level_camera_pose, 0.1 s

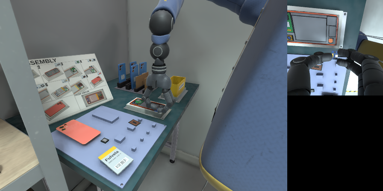R 67 319 576, 1 100 -2, 88 -2 -48, 11, tips 0 -18 159, 15 15 160, -15 15 160. Camera 366, 0 39 92, 100 -1 0
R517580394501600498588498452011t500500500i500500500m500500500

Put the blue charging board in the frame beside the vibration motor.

R521580405502600498588498452000t500503498i500497499m500498499
